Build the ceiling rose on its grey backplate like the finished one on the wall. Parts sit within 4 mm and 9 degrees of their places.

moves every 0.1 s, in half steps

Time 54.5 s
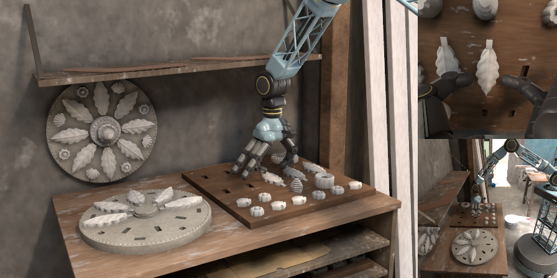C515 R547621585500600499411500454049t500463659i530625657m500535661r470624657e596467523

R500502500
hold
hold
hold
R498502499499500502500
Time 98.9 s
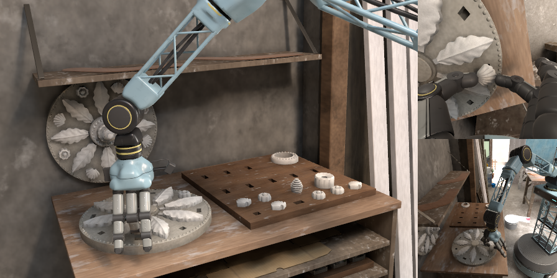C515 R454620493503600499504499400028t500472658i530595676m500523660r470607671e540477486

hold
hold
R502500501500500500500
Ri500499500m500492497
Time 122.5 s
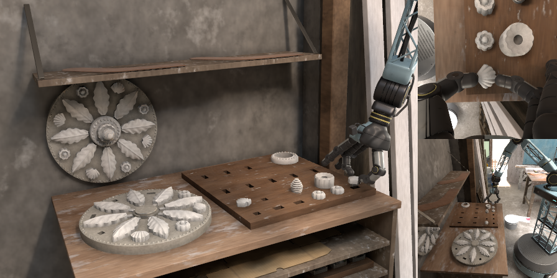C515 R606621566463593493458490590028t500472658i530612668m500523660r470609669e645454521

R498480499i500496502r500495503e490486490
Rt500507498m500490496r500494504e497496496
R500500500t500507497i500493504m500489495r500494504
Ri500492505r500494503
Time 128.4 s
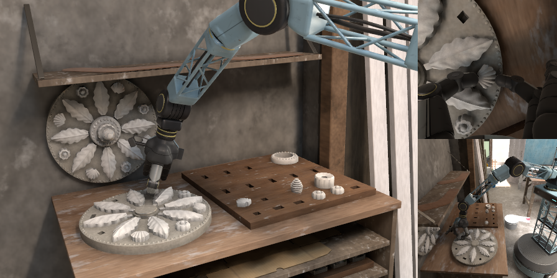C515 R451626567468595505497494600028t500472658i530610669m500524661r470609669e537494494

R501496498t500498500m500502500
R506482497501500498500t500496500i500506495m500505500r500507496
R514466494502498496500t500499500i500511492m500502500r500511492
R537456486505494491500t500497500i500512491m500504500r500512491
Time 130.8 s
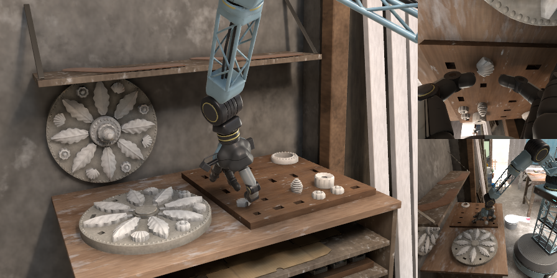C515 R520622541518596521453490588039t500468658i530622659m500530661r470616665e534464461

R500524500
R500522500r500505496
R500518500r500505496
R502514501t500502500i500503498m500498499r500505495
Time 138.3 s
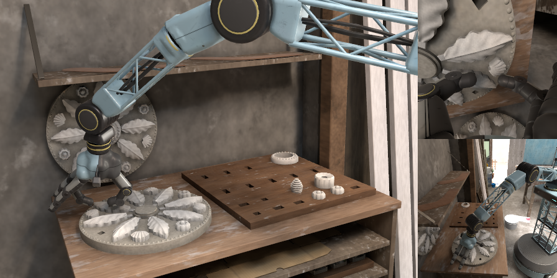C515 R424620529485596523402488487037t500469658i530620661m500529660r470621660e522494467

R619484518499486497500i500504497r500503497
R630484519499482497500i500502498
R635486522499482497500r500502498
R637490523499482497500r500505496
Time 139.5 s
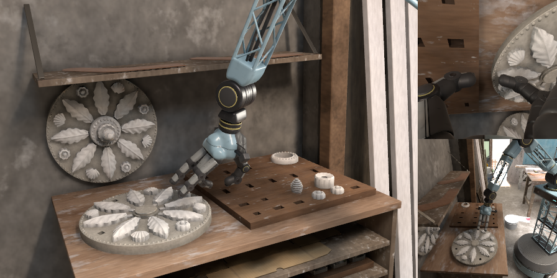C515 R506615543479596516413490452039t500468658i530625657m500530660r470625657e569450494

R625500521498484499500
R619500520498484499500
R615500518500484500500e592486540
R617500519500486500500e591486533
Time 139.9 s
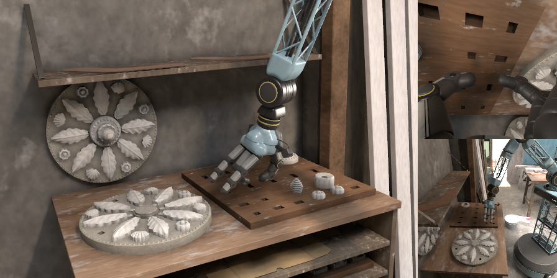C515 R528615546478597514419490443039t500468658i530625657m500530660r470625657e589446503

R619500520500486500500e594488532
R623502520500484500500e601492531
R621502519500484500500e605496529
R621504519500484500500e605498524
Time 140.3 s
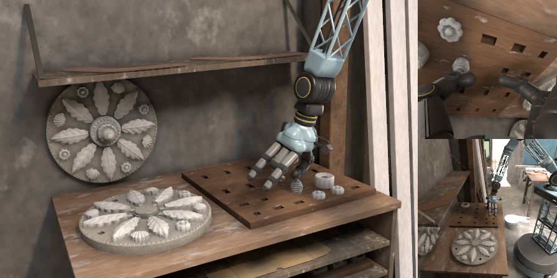C515 R553615551476596512426490434039t500468658i530625657m500530660r470625657e610444510

R619504520500484500500e604500521
R620504521500484500500e604502517
R613510517500486500500e601508515
R599518514500488500500e594518516
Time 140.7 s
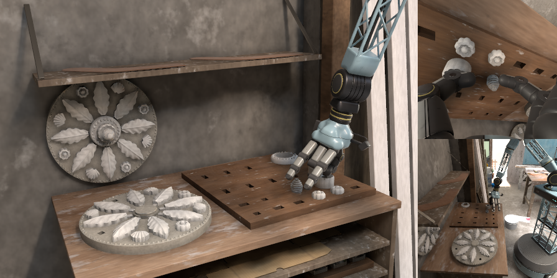C515 R580616555474596510434490425039t500468658i530625657m500530660r470625657e631445513

R571524511500490500500e570522517
R541526508e538522518
R516520504500498500500e513516514
Re501508507
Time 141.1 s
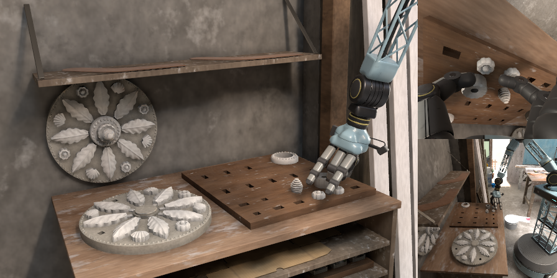C515 R590621557474596508438490422039t500468658i530625657m500530660r470625657e642449517

hold
hold
hold
R498510499
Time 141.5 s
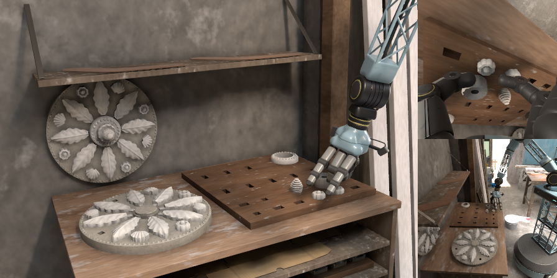C515 R590621557474596508438490422039t500468658i530625657m500530660r470625657e641449517

R496520498502500501500
R496524498
R498522499
R501518498
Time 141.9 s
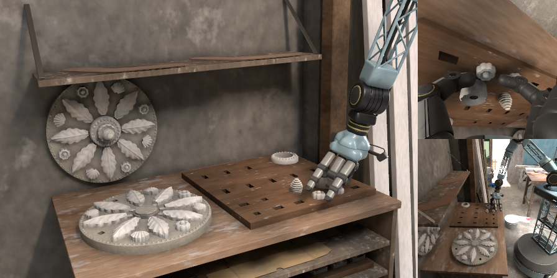C515 R590626557473596509438490422039t500468658i530625657m500530660r470625657e641452520

R502514501t500502500m500498500
R502508501t500506500m500495500
R500504500m500495500
Rm500495500
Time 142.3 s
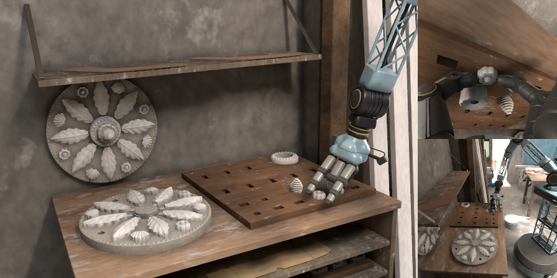C515 R590628557473596509438490422032t500471658i530625657m500527660r470625657e641454521

Rt500498500m500499500
Rt500500499i500498502m500495498r500497502
Rt500501498i500495505m500495497r500493506
R500498500t500503499i500493506m500494498r500493506
R500492500i500492506r500494505
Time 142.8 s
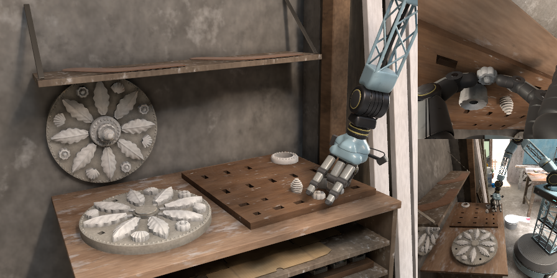C515 R590628557473596509438490422031t500471657i530621660m500525660r470619661e641454521

R500482500t500504499i500495504r500492506
R501474498i500493505m500494498r500492506
R500468500t500505498i500492505m500493497r500492505
R500468500t500506498i500492505m500492497r500493505
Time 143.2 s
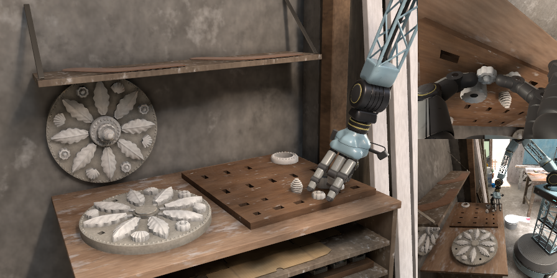C515 R590623557473596509438490422030t500471658i530612667m500524660r470611668e642450518

R500480500i500492505m500491496r500493504
Rt500507497i500492505m500490496r500493504
Ri500492505r500494503
Ri500493504r500493503
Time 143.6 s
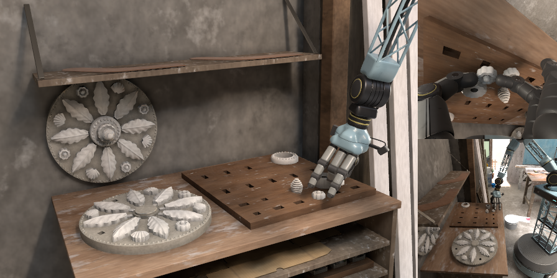C515 R590620557473596509438490422030t500471658i530602673m500525660r470602673e642448516

R498498499r500494503
R491486500i500497501r500494503
R479476500
R448470500500498500500i500497501
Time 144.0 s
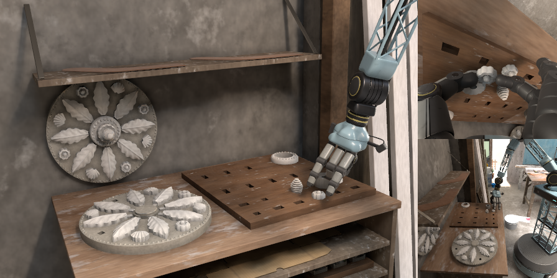C515 R588618557473596509438490422030t500471658i530597675m500525660r470596676e641447515

R417472499500494500500
R384474497500492500500
R365476494502492501500e393490484
R354482493504492502500e386496485
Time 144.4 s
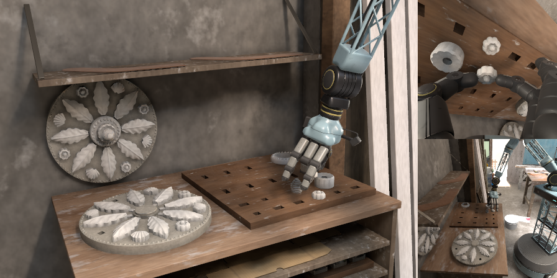C515 R567612556473596508442490419030t500471658i530596676m500525660r470595676e624444512

R351488491504492502500e389506487
R353496492504492502500
R355498491504490502500
R352498489504490502500
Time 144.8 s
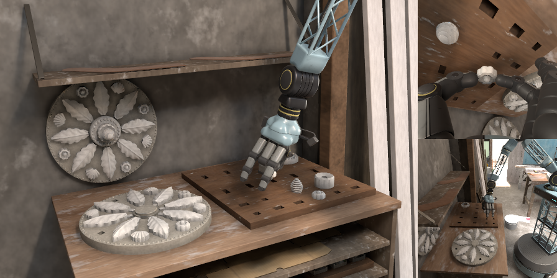C515 R536611554471595508447491416030t500471658i530595676m500525660r470595676e602446509

R352498489504492502500
R354500490504492502500
R354502493505490503500
R355500496504490502500
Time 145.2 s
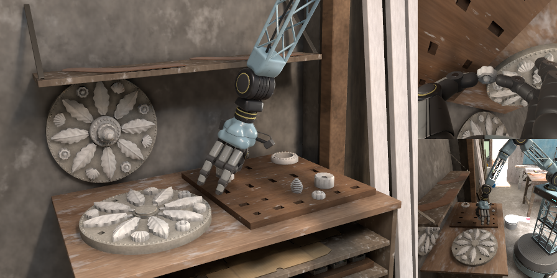C515 R506611552470595508453493412030t500471658i530595676m500525660r470595676e582452505

R355502496504492502500
R354504497502492501500e406550473
R355504500502492501500e409558474
R353506504500490500500
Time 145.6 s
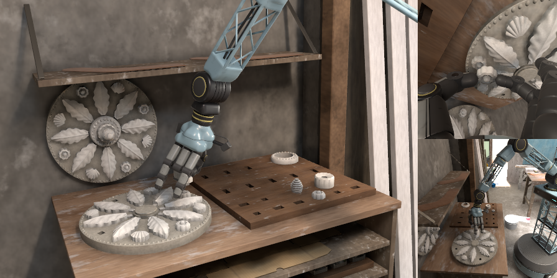C515 R475612551469595507458493409030t500471658i530595676m500525660r470595676e563463500

R357508505500492500500
R365508507498492499500
R373508509497492501500
R387514512497492501500
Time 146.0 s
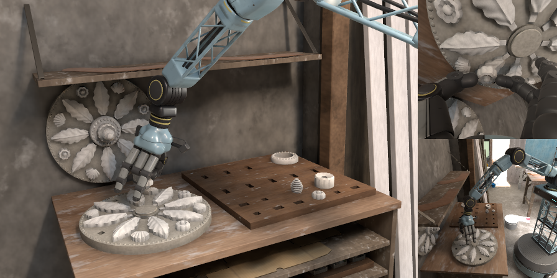C515 R447613552470595503464492407030t500471658i530595676m500525660r470595676e547481499

R400524513497494501500
R416530510497496501500
R434532510497496501500
R454526510
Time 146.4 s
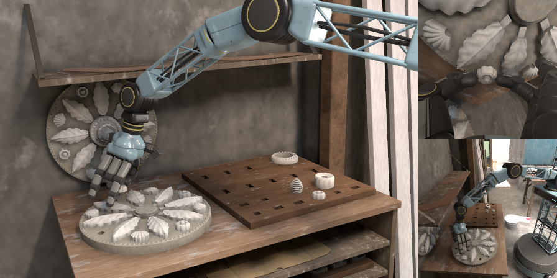C515 R429619554471596499468489406030t500471658i530595676m500525660r470595676e538504498

R473516508499498502500
R487506502
hold
hold
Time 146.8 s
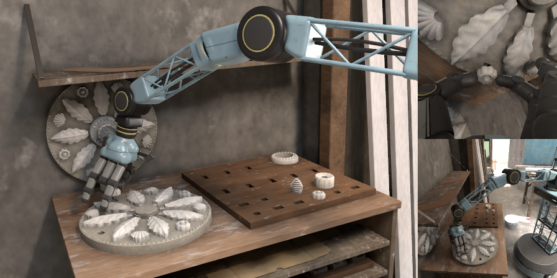C515 R425621554471596498469489406030t500471658i530595676m500525660r470595676e536511498

R500500500
hold
R500502500t500506497i500499500m500492497
R500506500t500505498m500493498
R500510500t500504498m500494498
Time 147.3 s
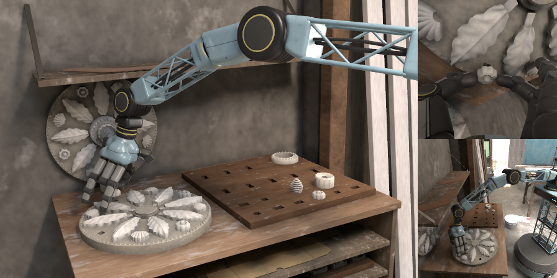C515 R425622554471596498468489406030t500472658i530594676m500525660r470595676e536512498

R500512500i500503499m500495498r500503499
R500510500t500503498i500506498m500496498r500505497
R500508500i500508496r500507496
R500506500t500503499i500508496r500508496
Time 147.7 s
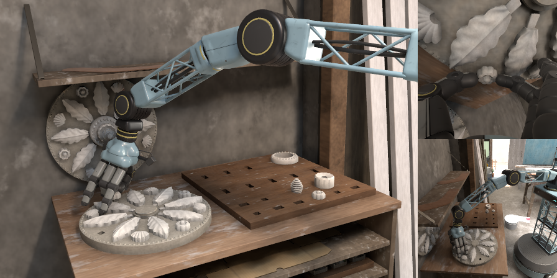C515 R425624555471596498468489406030t500472658i530600674m500525661r470599674e536513499

R500508500i500507496m500496499r500508496
R500504500t500502499i500506496r500506496
Ri500505497m500497499r500505497
Ri500505497
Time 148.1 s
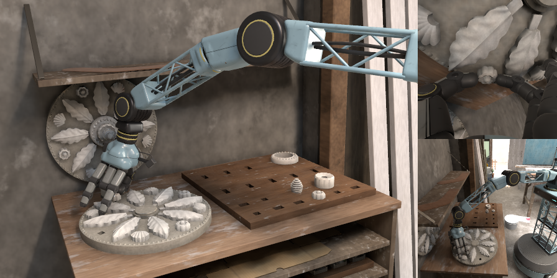C515 R425625554471596498468489406030t500472658i530607669m500525661r470608669e536514499

R500500500r500504498
hold
Rt500501499m500498499r500500499
R500498500t500500501i500499501m500499500r500498501
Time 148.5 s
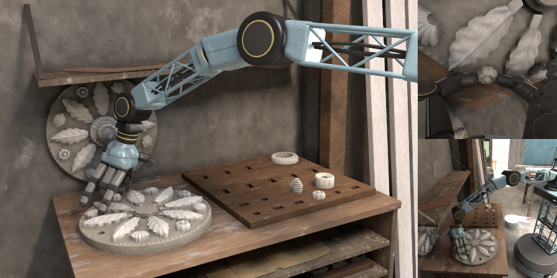C515 R425625554471596498468489406030t500472658i530610668m500525661r470611668e536514499

Rt500499500m500501500
R499498502
R504490502t500498500i500502498m500503500r500502499
R509478500t500497500i500508494m500504500r500509494
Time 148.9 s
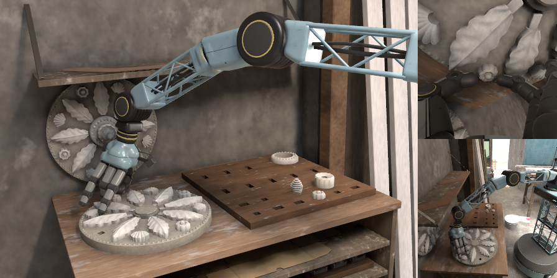C515 R425625555471596498468489406032t500471658i530610668m500526661r470610668e536514499

R522468498500504500500t500498500i500511491m500503499r500511492
R542466497501508498500t500498500i500511492m500503499r500510492
R565472496501510498500i500508494r500507494e526400493
R589482495502512496500e533394493
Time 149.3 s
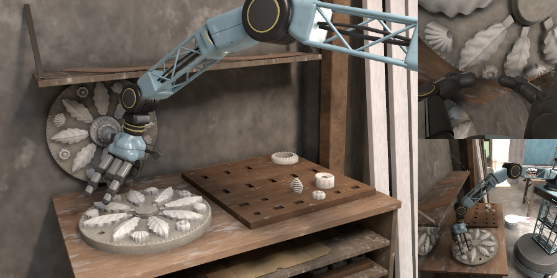C515 R433618554471596500464490407038t500469658i530623658m500530660r470622659e540499499

R607490495502514496500i500501499r500503498
R623494495500518496500
R636494495498520495500i500501499
R642496492498520492500
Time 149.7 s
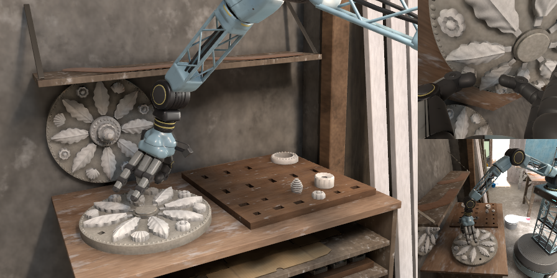C515 R457617553473596505453491412039t500468658i530622659m500530660r470625657e550477498

R642496492496520491500i500503497
R642498492494520490500
R643498495494522490500
R642500494492520489500i500503497e547450498
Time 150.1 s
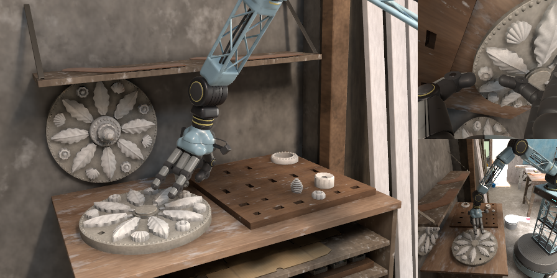C515 R487616552479598506440492420039t500468658i530622659m500530660r470625657e561463498

R642500494492520489500e546456499
R642502494492520489500e546460502
R642500496492522489500e546462504
R641502495492520489500e546468504
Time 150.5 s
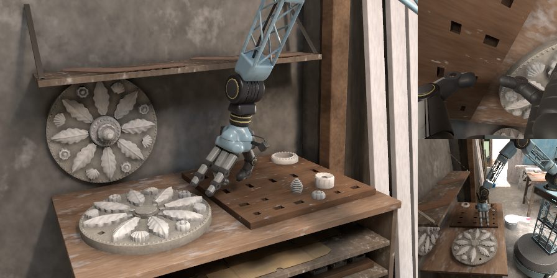C515 R517616551486599504428493431039t500468658i530622659m500530660r470625657e572453499

R640504493492520489500e545472506
R642504494492520489500e545476506
R641504495494522490500
R641506495495520488500
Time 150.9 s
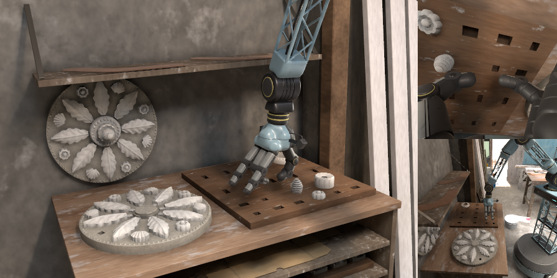C515 R546617550493600501419495442039t500468658i530622659m500530660r470625657e582448500

R636510495497520489500
R618510495498518492500
R593512495498514492500
R556514496498508495500
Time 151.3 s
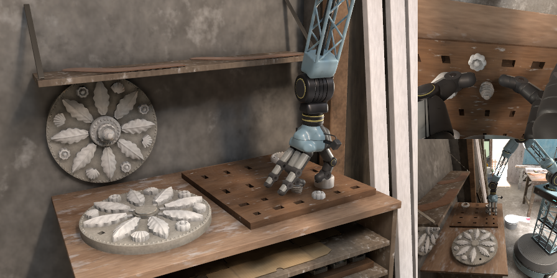C515 R571619549498600500412498453039t500468658i530622659m500530660r470625657e590445503

R528516499
hold
hold
R500500500501500498500
